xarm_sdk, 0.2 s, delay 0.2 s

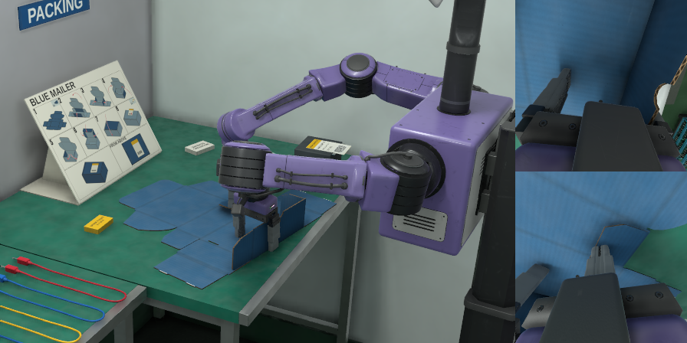R 574 -26 34, 0 0 -100, 46 -89 0, 2. L 451 77 15, 0 -14 -99, -99 14 -2, 89. Base. Camera -329 1572 929, 43 -81 -40, -88 -48 4
right.set_servo_cartesian([574.2, -26.1, 34.2, 179.8, -0.1, 27.5])
right.set_gripper_position(16)
left.set_servo_cartesian([450.9, 77.0, 15.2, -178.7, -7.9, -98.1])
left.set_gripper_position(807)
base.move(0.0, 0.0, 0.0)

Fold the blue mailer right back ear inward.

right.set_servo_cartesian([584.3, -20.8, 91.6, 179.8, -0.2, 48.4])
right.set_gripper_position(740)
left.set_servo_cartesian([454.9, 77.3, 4.1, -180.5, -8.3, -98.0])
left.set_gripper_position(814)
